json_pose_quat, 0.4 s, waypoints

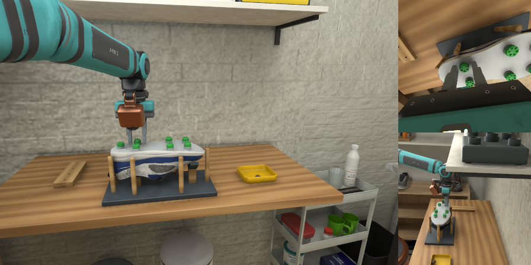R 650 -10 165, 0 0 -100, 19 -98 0, 32. Camera -71 -269 398, 96 8 -27, 9 -100 1
{"arm": {"position": [0.650, -0.010, 0.165], "rotation": [0.001, -0.995, -0.098, 0.001], "gripper": 0.032}}

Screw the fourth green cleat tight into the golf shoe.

{"arm": {"position": [0.650, -0.009, 0.205], "rotation": [0.001, -0.995, -0.097, 0.002], "gripper": 0.072}}
